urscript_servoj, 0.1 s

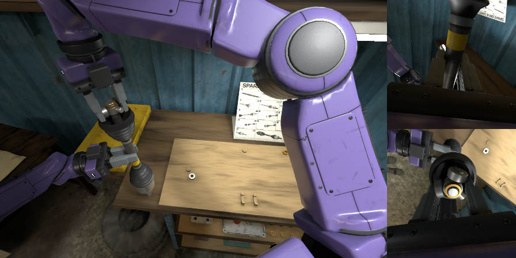R joints 139 3 65 65 102 118 -5, 484 16 466, -1 -1 -100, 30 -95 1, 44. L joints 83 47 80 94 23 -61 -93, 492 9 290, -16 -99 1, 99 -16 0, 25. Torso joints 835. Base. Head -23 45. Camera 126 -32 713, 65 -28 -71, -40 -92 0
servoj([2.4246, 0.0553, 1.1270, 1.1389, 1.7812, 2.0638, -0.0793]) # right
rq_move(136) # right
servoj([1.4451, 0.8140, 1.3942, 1.6392, 0.4031, -1.0659, -1.6300]) # left
rq_move(188) # left
set_torso([0.835])
set_base([0.000, 0.000, 0.0000])
set_head([-0.4086, 0.7850])

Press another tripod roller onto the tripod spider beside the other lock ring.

servoj([2.4346, 0.0373, 1.1082, 1.1268, 1.8047, 2.0555, 0.3920]) # right
rq_move(163) # right
servoj([1.4436, 0.8169, 1.3968, 1.6436, 0.4066, -1.0667, -1.6327]) # left
rq_move(216) # left
set_base([0.000, 0.000, -0.0004])
set_head([-0.4073, 0.7850])
